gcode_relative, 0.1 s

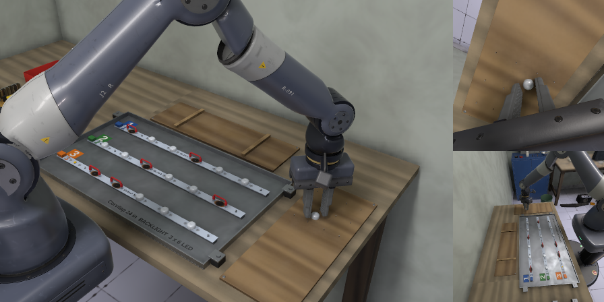R 504 -301 20, 1 0 -100, -70 72 -1, 24. Base. Camera -195 -599 640, 67 50 -55, 60 -80 1

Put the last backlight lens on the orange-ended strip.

G91 G1 X0.1 Y0.0 Z-2.0
